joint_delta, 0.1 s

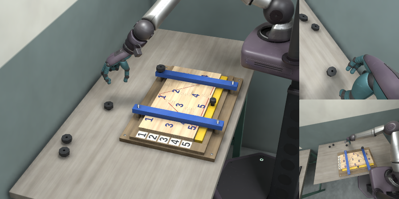R joints -7 64 50 83 85 -35 -112, 561 396 110, 0 0 -100, 84 54 0, 49, tips 15 14 125, 24 79 125, 7 79 125, -10 40 66, -21 39 59. Torso joints 785. Base. Camera -345 1691 1148, 41 -70 -59, -87 -49 -2

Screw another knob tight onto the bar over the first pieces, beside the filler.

R438578489387509503456501t500500500i500500500m500500500r500500500l500500500 B500500500
